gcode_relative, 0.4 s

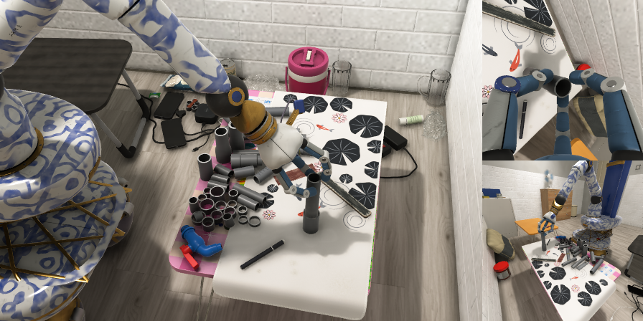R 693 47 461, 63 5 -78, 46 -83 32, 26, tips 0 -23 147, 16 10 145, -19 11 147. Camera 753 -681 1236, -19 69 -70, 98 21 -6

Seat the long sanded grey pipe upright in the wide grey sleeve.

G91 G1 X-0.1 Y-0.1 Z-8.6 A0.0 B0.0 C0.0 S11.8
